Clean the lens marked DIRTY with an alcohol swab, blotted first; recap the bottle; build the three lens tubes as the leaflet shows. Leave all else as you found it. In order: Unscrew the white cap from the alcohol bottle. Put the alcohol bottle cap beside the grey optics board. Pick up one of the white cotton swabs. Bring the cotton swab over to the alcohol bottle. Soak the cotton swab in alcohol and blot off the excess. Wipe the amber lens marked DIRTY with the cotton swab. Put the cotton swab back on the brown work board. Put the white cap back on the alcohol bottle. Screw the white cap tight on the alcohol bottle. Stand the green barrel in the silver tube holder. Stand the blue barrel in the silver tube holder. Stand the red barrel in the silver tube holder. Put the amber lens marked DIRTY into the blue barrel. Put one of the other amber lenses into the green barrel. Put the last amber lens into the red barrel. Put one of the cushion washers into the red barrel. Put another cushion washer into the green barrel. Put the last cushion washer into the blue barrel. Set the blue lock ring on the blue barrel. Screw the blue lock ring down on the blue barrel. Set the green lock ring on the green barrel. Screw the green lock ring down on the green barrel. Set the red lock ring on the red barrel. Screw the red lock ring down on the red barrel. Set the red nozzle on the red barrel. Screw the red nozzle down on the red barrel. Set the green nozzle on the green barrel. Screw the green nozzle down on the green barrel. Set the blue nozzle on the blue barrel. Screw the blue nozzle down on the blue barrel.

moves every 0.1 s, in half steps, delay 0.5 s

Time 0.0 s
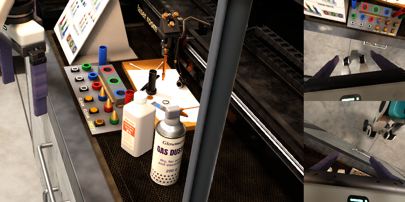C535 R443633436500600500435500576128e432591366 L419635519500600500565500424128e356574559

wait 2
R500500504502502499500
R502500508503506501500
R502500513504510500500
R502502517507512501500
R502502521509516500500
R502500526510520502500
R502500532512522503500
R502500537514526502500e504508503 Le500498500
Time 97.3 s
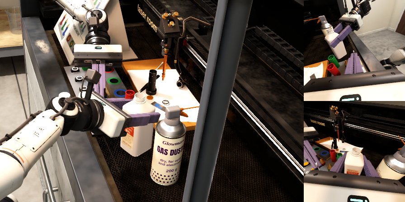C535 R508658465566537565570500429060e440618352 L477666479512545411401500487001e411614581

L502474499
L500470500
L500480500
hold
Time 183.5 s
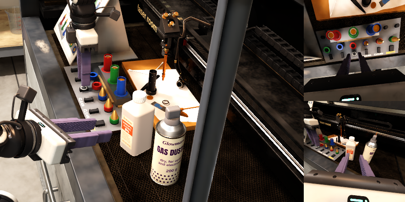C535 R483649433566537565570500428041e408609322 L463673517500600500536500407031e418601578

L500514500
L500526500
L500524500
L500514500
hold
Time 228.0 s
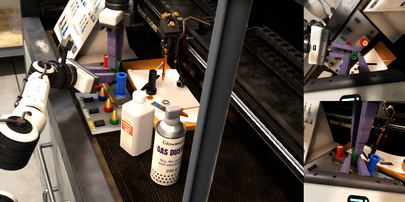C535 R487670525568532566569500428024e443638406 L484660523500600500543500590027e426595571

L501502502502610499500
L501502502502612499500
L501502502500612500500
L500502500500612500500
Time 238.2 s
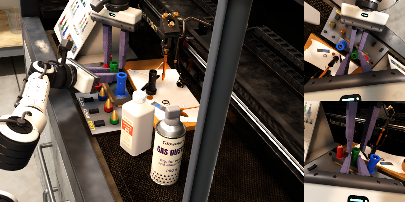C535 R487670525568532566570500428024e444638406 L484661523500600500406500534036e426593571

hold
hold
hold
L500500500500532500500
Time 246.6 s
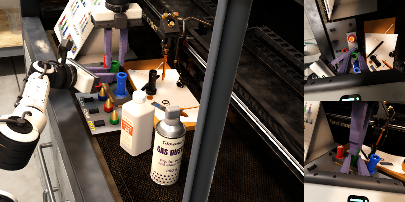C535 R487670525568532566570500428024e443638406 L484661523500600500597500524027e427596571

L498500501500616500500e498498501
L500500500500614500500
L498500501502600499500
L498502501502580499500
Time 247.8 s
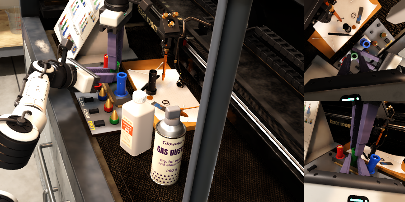C535 R487671525568533565569500428023e443638406 L484661523500600499471499404028e427598571

L499500498502484499500
L499500498500458500500
L500500500500434500500
L500500500500414500500e501490497
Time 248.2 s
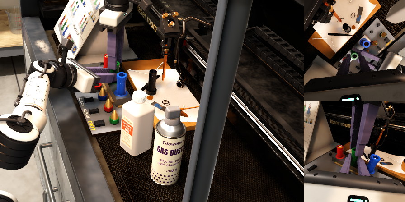C535 R487671525568533565569500428023e443638406 L484661523500600499470499405038e427598571

L499500498500404500500
L500498500500402500500
L500500500498400501500
L500500500498400501500
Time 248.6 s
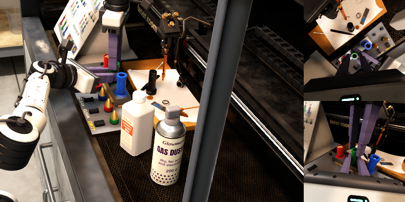C535 R487671525568532566570500428023e443638406 L484661523500600500491500400036e427598571

L500500500500402500500
L500500500500402500500e498492501
L500500500500408500500
L500500500500422500500
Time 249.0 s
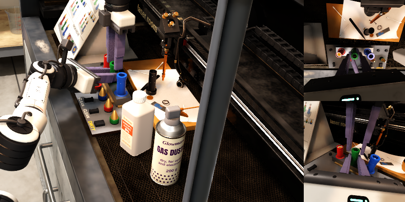C535 R487671525568532566569500428023e444639406 L484661523500600500559500419036e427597571

L500502500500448500482
L500500500500476500500
hold
hold
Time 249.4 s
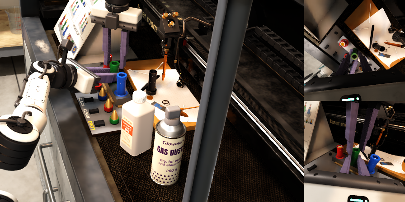C535 R487671525568532566569500428023e443638406 L484661523500600500598500481036e427597571

hold
hold
hold
hold
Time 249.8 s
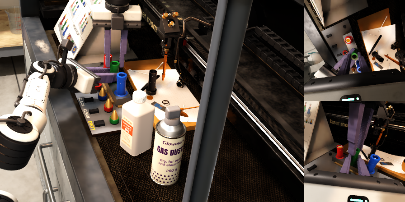C535 R487671525568533566570500428023e443638406 L484661523500600500599500513028e427596571

L500498500500528500500
L500500500500558500500
L500500500500580500500
L500500500500592500500e498498501
L500500500500598500500
L499500498500602500500
L499500498500602500500
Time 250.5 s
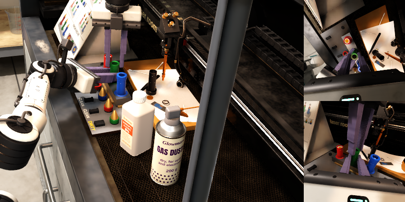C535 R487670525569532565569500428023e443638406 L484661523500600500600500499028e427597571

L500500500500602500500
L499500503500602500500e500498500
L499500503502600499500
L500500500502586499500
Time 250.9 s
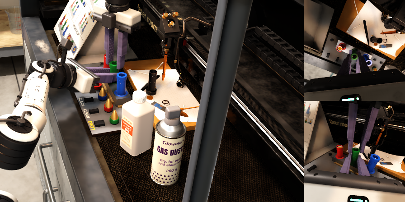C535 R487671525569532565569500427023e443639407 L484661523500600500582500443028e427597571

L498500501500568500500
L501500502500542500500
L501500502
hold
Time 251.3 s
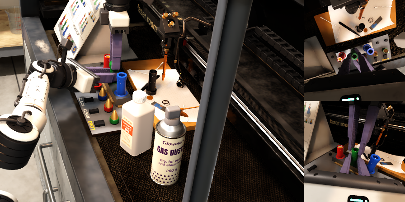C535 R487670525568533565569499428023e443638406 L484661523500600499511499401028e427598571

hold
L501500502500502500510
L501500502500502500508
hold
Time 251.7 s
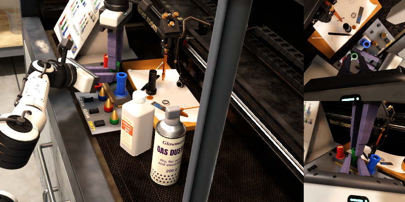C535 R487671525568533565569500428023e443638407 L484661523500600499471499404028e427598571

hold
hold
hold
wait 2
L499500498500484500500
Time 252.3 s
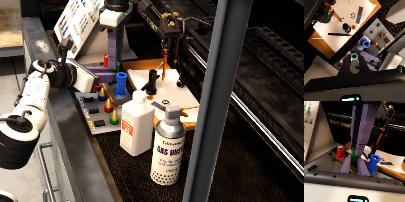C535 R487671525568533565569500428023e443638406 L484661523500600499470499405028e427598571

L499500498500458500500
L500500500500434500500
L500500500500416500500e503492496
L500500500500404500500
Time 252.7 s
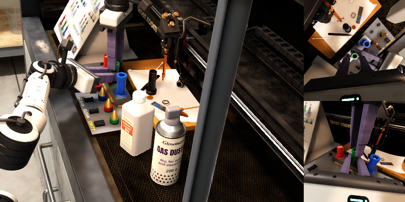C535 R487671525568532566570500428023e443638406 L484661523500600500470500405036e427598571

L500500500500400500500
L500500500500400500500
L500500500500402500500
L500500500498402501500e498494501
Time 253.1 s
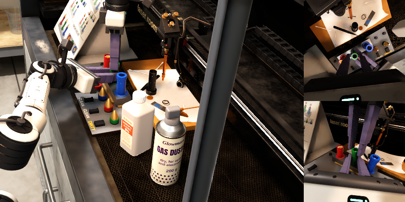C535 R487671525568533566570500428023e443638406 L484661523500600500507500400036e427598571

L500500500498400501500
L500500500500408500500
L500500500500424500500
L500500500500448500482
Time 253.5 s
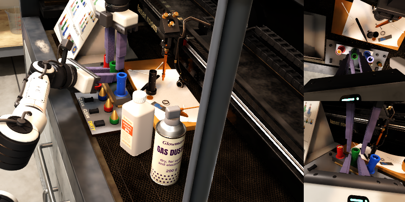C535 R487671525568533566570500428023e443638406 L484661523500600500573500432036e427597571

L500500500500476500500
L500500500500494500500
hold
hold
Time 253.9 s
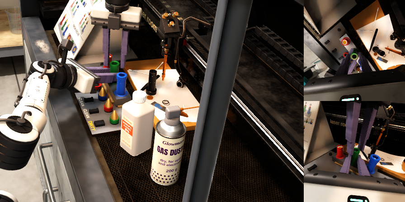C535 R487671525568533566569500428023e443638406 L484661523500600500599500489036e427597571

hold
hold
hold
R500500500500500500518 L500500500500500500510
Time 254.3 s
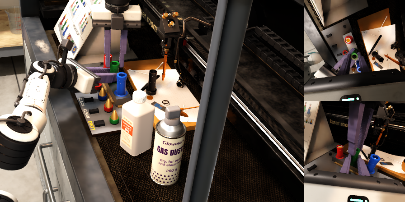C535 R487671525568533566569500428023e443638406 L484661523500600500599500513028e427597571

L500500500500500500508
hold
hold
L500500500
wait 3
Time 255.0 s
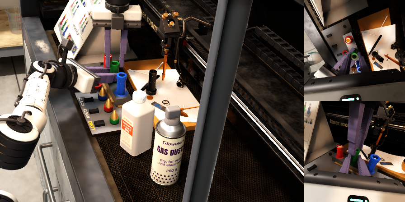C535 R487671525568533566569500428025e443638406 L484661523500600500599500513028e427597571

hold
R500500500500500500468 L500500500500500500482
hold
hold
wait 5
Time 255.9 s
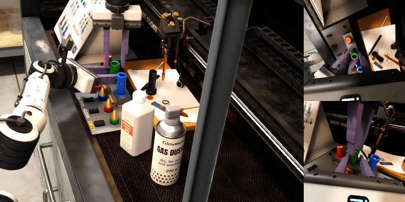C535 R487671525568533566569500428041e443638406 L484661523500600500599500513036e427597571

L500500500500528500500
L500500500500558500500e498498501
L500500500500580500500
L500500500500594500500
L500500500500598500500
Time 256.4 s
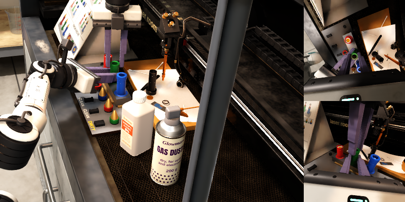C535 R487671525568533566569500428023e443638406 L484661523500600500599500513028e427597571

L500500500500602500500e500500500
L500500500500602500500
L500500500502600499500
L498502501502602499500
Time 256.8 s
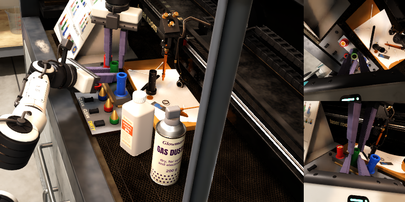C535 R487671525568533565569500428024e443638406 L484661523500600500595500468027e427597571

L498502501500600500500e498498501
L499500503500586500500
L499500503500570500500
L499500503502542499500
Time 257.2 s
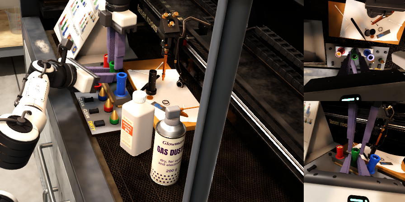C535 R487670525569533565569500427023e443638407 L484661523500600500548500412028e427597571

L501500502
hold
hold
L501500502500500500510
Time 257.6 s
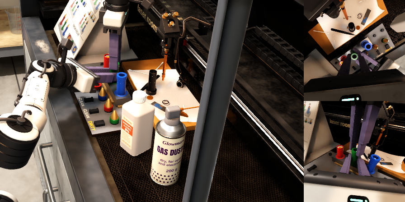C535 R487671525569533565569499427023e443638407 L484661522500600499482499402028e427598571

L501500502500500500508
hold
hold
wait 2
L502500499500484500500
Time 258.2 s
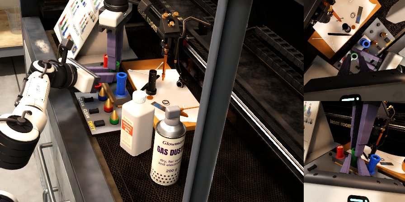C535 R487671525568533565569500428023e443638406 L484661522500600500470500405027e427598571

L502500499500456500500
L500500500500426500500
L500500500500406500500
L500500500500396500500e498494501
L500500500498392501500
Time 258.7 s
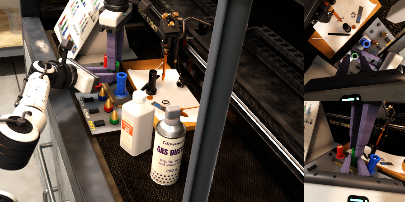C535 R487671525568533566569500428023e443638406 L484661523500600500470500405035e426598572

L500500500498390501500
L500500500500390500500
L500500500500392500500e501490497
L500500500500392500500
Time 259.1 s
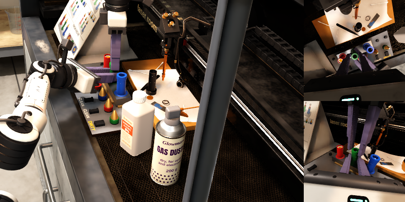C535 R487671525568533566569500428023e443638406 L484661523500600500520500402035e427598571

L500500500500392500500
L499500498500392500500
L500500500500400500500
L500500500500416500500
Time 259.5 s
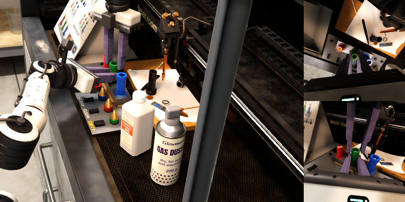C535 R487671525568533566569500428023e443638406 L484661523500600500580500440035e427597571

L500500500500442500483
L500500500500474500500e496492502
hold
L500500500499500498500
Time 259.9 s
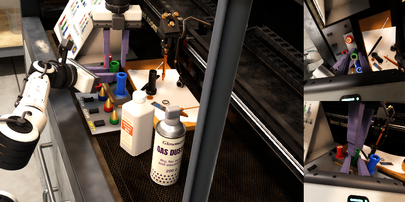C535 R487671525568533566569500428023e444638406 L484661523500600500596500528035e427596571

L500500500
L501500502500500500500
hold
hold
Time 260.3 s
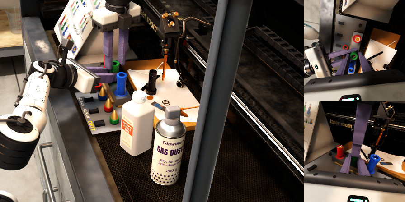C535 R487671525568533566569500428023e443638406 L484661523500600500575500566035e427596571

L501500502500530500500
L501500502500562500500
L501500502502586499500
L501500502502600499500
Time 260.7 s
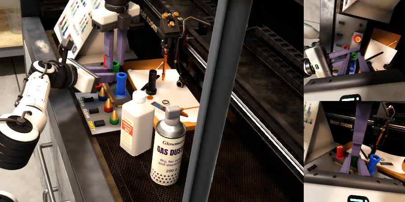C535 R487671525568533566570500428023e443638406 L484661522500600500575500566028e426595571

L502500499500610500500
L500500500500612500500e500500500
L500500500500610500500
L499500498500610500500
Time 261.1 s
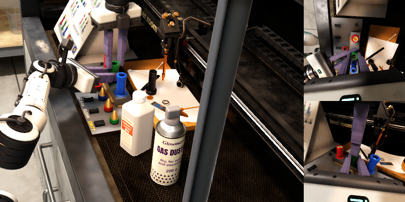C535 R487671525568533565569500428023e443638406 L484661523500600500588501548027e427596571

L499500498500612500500
L500500500500612500500e500500500
L498500501500610500500
L498500501502608499500
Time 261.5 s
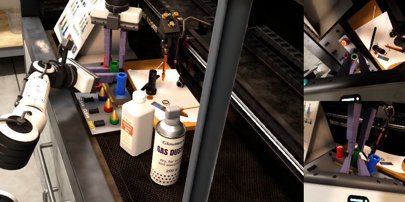C535 R487671525568533565569500428023e443638406 L484661523500600500596500472028e427597571

L499502503502594499500
L501502502501576502500
L501500502501546502500
hold
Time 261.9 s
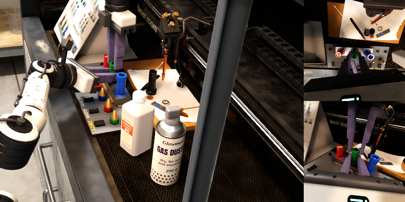C535 R487671525569533565569500427023e443638407 L484661523500600500545499411029e427598571

hold
hold
L499500503500506500500
L499500503500514500500
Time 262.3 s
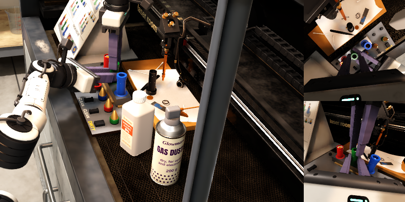C535 R487671525569533565569499428023e443638407 L484661523500600499477499403028e427599571

L499500503502516499500
L501500502502514499500
L501500502500514500500
L501500502500512500500e496494502
